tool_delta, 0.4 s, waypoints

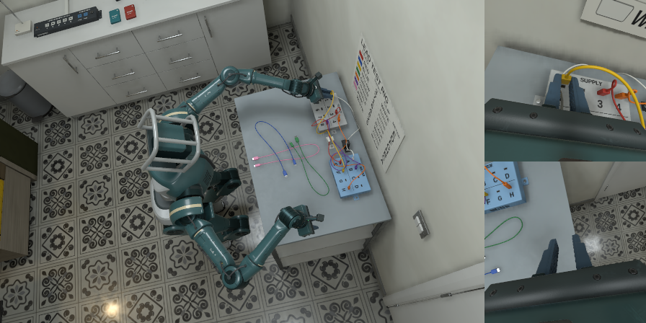R 45 1530 368, 42 90 9, 19 1 -98, 25. L 166 1624 1019, 76 64 14, 19 -2 -98, 15. Base. Camera 1699, -15 91 39, 99 16 0

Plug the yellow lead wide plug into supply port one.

R500500500 L490500506500500500485 B500500500
